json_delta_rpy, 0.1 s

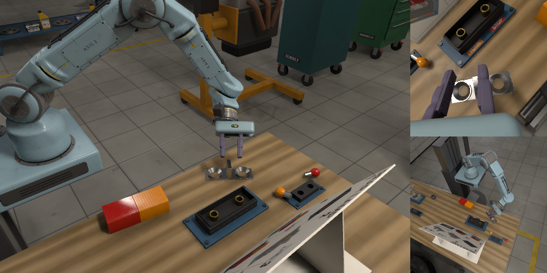R 434 -381 88, -53 -63 -57, -77 63 1, 34. Base. Camera 2 -877 606, 49 66 -58, 80 -60 -1

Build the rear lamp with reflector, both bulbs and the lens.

{}
